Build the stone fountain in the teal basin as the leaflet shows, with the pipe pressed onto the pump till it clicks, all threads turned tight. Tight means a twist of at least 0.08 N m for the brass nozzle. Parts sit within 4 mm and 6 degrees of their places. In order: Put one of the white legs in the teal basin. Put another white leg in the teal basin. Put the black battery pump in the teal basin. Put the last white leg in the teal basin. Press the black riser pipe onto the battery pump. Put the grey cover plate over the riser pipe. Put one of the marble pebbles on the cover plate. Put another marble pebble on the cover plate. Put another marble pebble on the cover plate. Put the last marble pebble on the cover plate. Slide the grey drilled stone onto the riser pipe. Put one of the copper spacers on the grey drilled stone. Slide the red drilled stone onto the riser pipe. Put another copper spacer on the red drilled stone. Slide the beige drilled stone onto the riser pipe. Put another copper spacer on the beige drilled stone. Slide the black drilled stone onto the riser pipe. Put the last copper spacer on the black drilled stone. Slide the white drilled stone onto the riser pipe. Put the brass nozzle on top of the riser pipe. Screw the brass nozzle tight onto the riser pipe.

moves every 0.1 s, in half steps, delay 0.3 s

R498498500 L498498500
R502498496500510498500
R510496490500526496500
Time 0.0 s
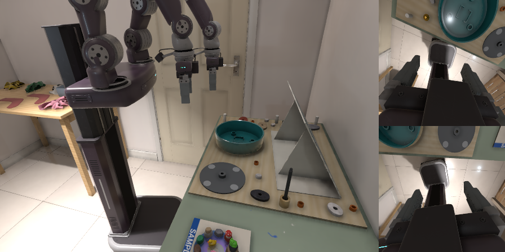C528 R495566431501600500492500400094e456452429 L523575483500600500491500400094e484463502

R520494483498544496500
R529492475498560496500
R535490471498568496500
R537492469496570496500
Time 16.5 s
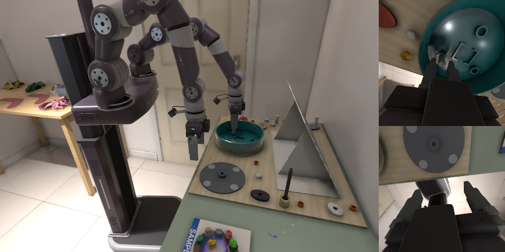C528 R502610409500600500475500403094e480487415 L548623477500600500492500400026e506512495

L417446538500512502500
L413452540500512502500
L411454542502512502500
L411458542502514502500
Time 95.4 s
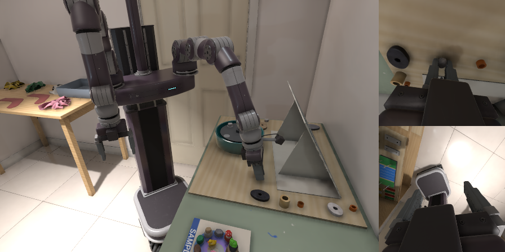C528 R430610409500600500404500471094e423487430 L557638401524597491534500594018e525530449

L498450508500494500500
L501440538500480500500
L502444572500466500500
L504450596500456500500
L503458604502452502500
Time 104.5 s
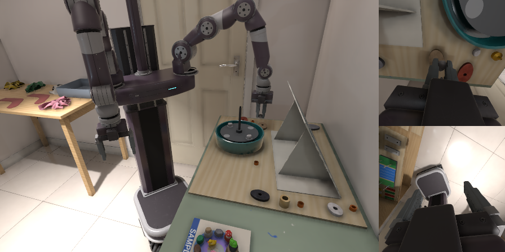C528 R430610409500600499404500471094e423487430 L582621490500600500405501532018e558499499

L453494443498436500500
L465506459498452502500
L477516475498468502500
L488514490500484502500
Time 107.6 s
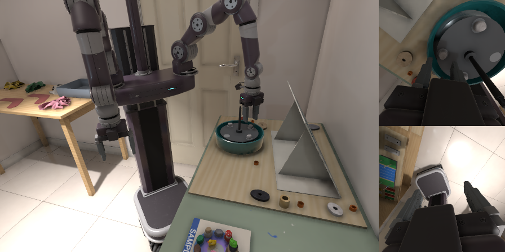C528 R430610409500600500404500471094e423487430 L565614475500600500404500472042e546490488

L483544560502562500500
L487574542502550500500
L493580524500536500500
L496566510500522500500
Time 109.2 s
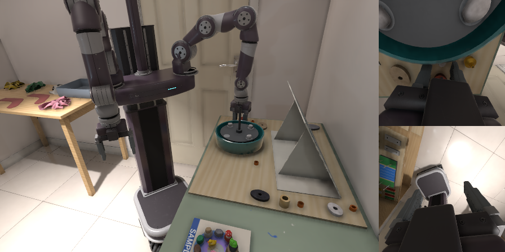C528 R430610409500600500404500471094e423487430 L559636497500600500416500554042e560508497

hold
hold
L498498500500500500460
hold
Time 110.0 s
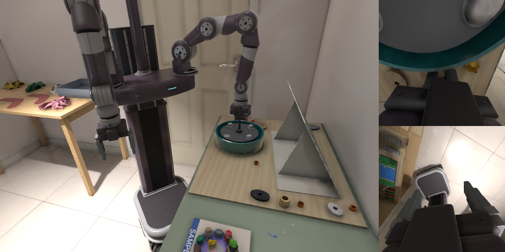C528 R430610409500600499404500471094e423487430 L559639497500600500416500554017e561512497

L498474502500498500500
L498446502500496500500
L498422500500492500500
L494408498500486500500
L478406485500472500500
L459418469500460502500
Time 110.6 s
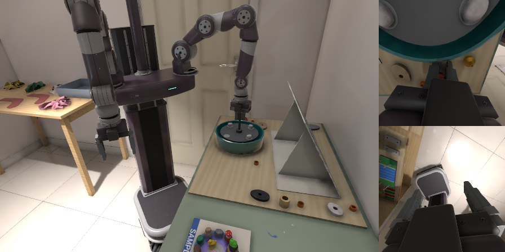C528 R430610409500600500404500471094e423487430 L559631497500600500415500552017e559506498

Re500500502 L439452452500450502500e447454457
L426482438500444502500e450482439
L420496432500442502500e442496431
L420500430498442502500e436500430
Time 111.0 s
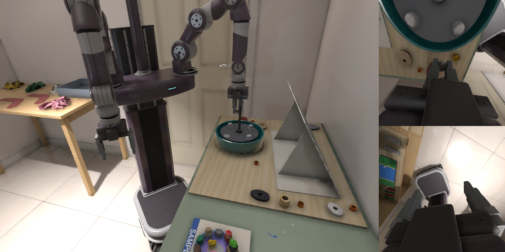C528 R430610409500600500404500471094e423487430 L553614492501600500405501531017e547488498

L428504426498442500500e440504430
L440508426498446500500e444512435
L467512439498462502500e467514453
L497512452498478502500e489514474
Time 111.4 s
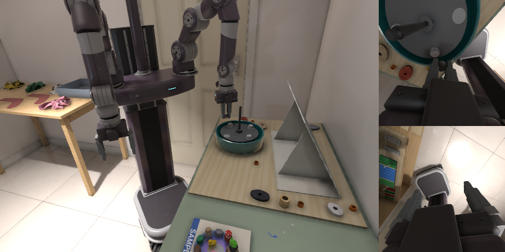C528 R430610409500600500404500471094e423487431 L536613477501600500401501487017e534486483

L513512460500486502500
L515510460500488500500
L513510462498490500500
L515512468498492498500
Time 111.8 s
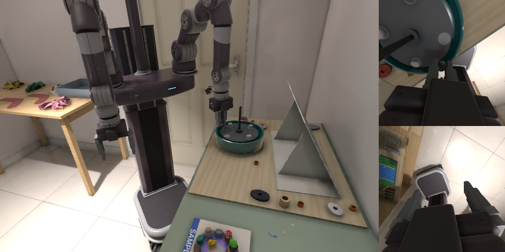C528 R430610409500600500404500471094e423487431 L531616465500600500407500463017e527489472

L519510472500494498500
L514506482
L504502494500498500500
hold
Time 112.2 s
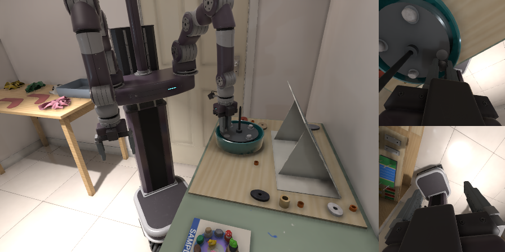C528 R430610409500600499404500471094e423487431 L534619457500600500410500456017e527492468

hold
hold
hold
hold
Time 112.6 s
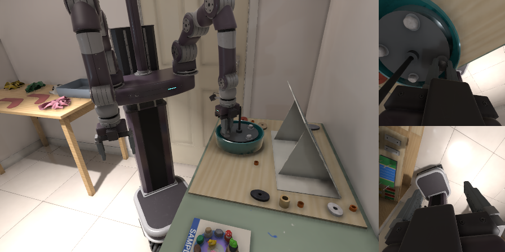C528 R430610409500600500404500471094e423487431 L535620455500600500411500455017e528494467

L502500502
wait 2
L498506502
L496514502
L498516500
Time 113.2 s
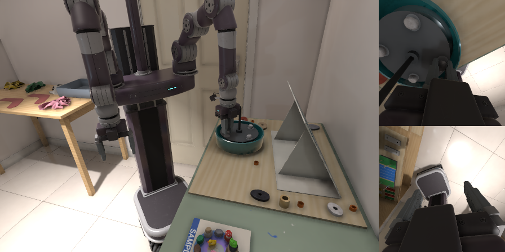C528 R430610409500600500404500471094e423487431 L536620455500600500411500455017e528494467

L500512502
L500506502
L498502502
hold
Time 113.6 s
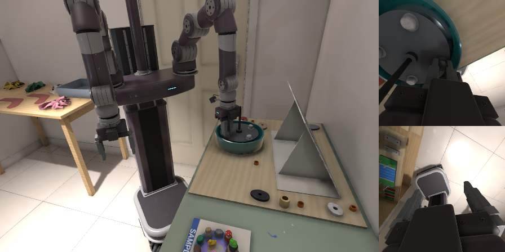C528 R430610409500600500404500471094e423487431 L535623455500600500411500455017e529496466

hold
hold
L500500502500500500510
hold
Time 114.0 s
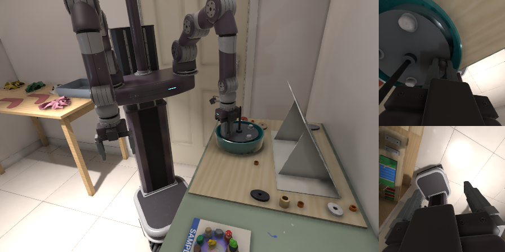C528 R430610409500600500404500471094e423487431 L535624455500600500411500455017e529497465

hold
hold
L496486506500498500500
L490464516500494500500
L477446535502486500538
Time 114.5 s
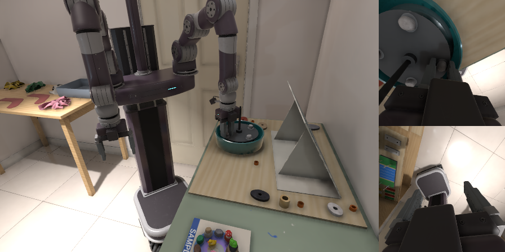C528 R430610409500600500404500471094e423487431 L535624455500600500411500455027e529497465

L464438561504476502500
L468446575504460504500
L486464578506440506500
L506482568508428508500
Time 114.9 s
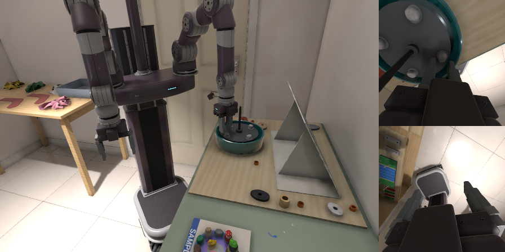C528 R430610409500600500404500471094e423487431 L533617459500600501413500450039e527491469

L519496558508426510500
L523506553506426512500
L525510551504424512500
L527510547502426510500
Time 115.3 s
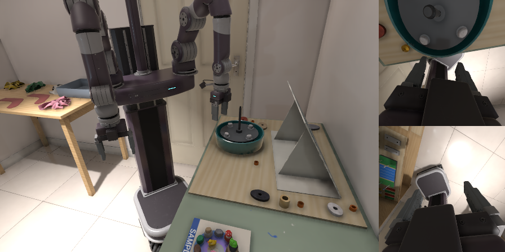C528 R429610409500600500404500471094e423487431 L530608475495600503441500420065e527482480

L529510547502428510500
L531512545500426510500
L533512541500426510500
L541510537498426510500
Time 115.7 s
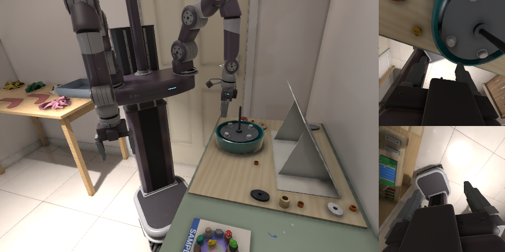C528 R430610409500600500404500471094e423487431 L536610485485599500493499400065e537484491

L551508533496426508500
L561508530494428508500
L573508526492428506500
L585510522492428506500
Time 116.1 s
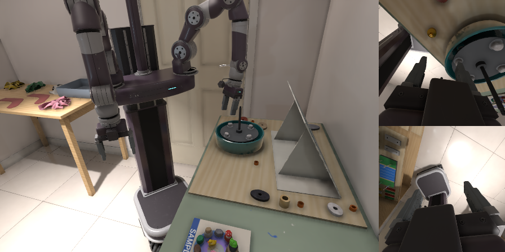C528 R430610409500600500404500471094e423487431 L544613494479597489548500412065e546488504

L600510516490426504500
L610508513490426502500
L614506511490428500500
L616506511490428498500
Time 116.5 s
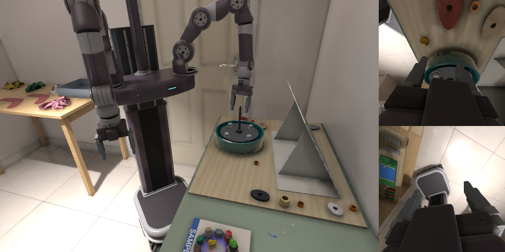C528 R430610409500600500404500471094e423487431 L560615499484595473587501451065e554493517

L618506513490428498500
L616506513490428496500
L618506513490428494500
L620508509490430492500
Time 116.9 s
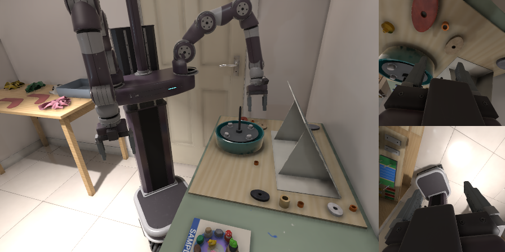C528 R430610409500600499404500471094e423487431 L585618501501592461600501505065e560499524

L618508499492434492500
L612510483494440492500
L609512467496448492500
L599514452498458492500
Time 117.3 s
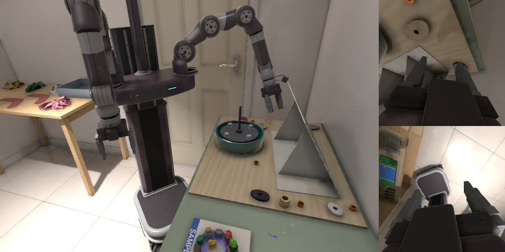C528 R430610409500600499404500471094e423487431 L611620504524589461583502556065e564507525

L589516442500466492500
L575512442500474494500
L557508451500482494500
L539502469500488494500
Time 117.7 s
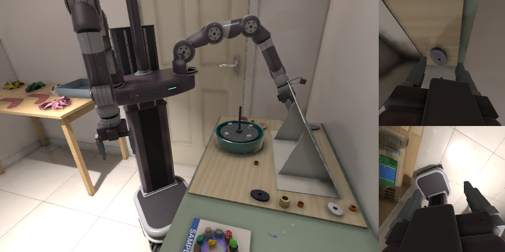C528 R430610409500600499404500471094e423487431 L634624498541587471555502584065e569518517

L518498484
hold
hold
hold
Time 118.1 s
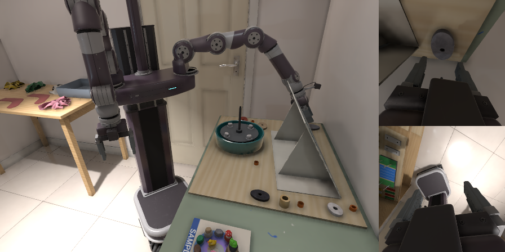C528 R430610409500600499404500471094e423487431 L647627488547586478541501591065e572528509

hold
hold
L494496498
hold
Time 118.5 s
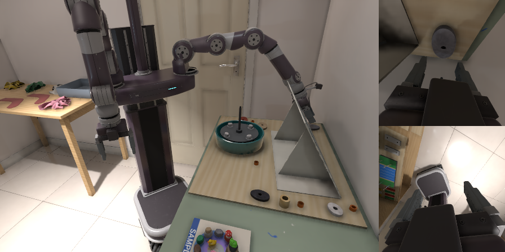C528 R430610409500600499404500471094e423487431 L648627487548585478541500591065e572529509

hold
hold
L498520500
L498540500500502500500
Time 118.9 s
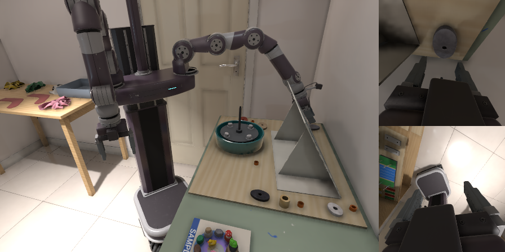C528 R430610409500600499404500471094e423487431 L648627487548585478541500591065e571528508

L498544500
L498534502
L498520500
L498506500
